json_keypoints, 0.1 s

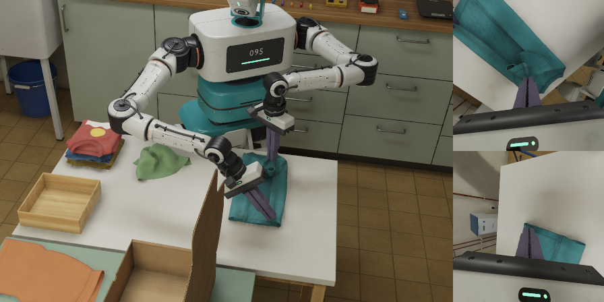R 572 -143 29, 36 50 -79, -42 -67 -62, 3. L 357 -27 62, 2 4 -100, -95 -31 -3, 3. Base. Camera 1663 -810 1184, -73 35 -59, 41 91 3
{"right": {"points": [528.0, -203.0, 123.8, 576.3, -135.3, 36.5, 566.8, -150.6, 22.4]}, "left": {"points": [353.9, -31.7, 181.5, 345.9, -30.6, 61.2, 367.4, -23.7, 62.0]}, "base": [0.0, 0.0, 0.000]}

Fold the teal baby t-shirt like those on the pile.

{"right": {"points": [522.6, -213.1, 116.1, 573.4, -140.2, 34.5, 563.1, -156.5, 17.5]}, "left": {"points": [348.4, -39.6, 170.4, 339.0, -36.8, 50.2, 363.6, -32.1, 51.0]}, "base": [0.0, -0.1, 0.000]}
